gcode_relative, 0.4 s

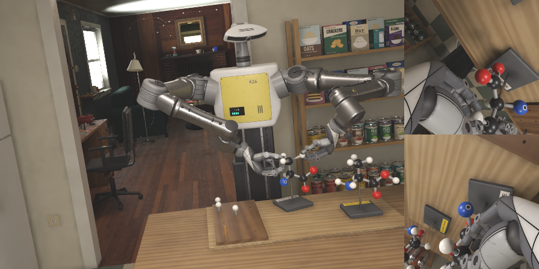R 489 139 183, 5 100 6, 6 6 -100, 13, tips 16 36 134, 26 65 136, 7 65 136, -11 43 71. L 494 229 209, 0 -95 -32, 65 -24 72, 12, tips 16 -35 134, 26 -64 135, 6 -64 135, -11 -47 60. Base. Camera 2174 164 648, -97 -18 -19, -16 98 -12

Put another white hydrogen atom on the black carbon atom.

T1 G91 G1 X0.0 Y3.5 Z1.2 A0.0 B0.0 C0.0 S13.6
T2 G91 G1 X-0.2 Y-6.0 Z-2.5 A0.0 B0.0 C0.0 S0.0
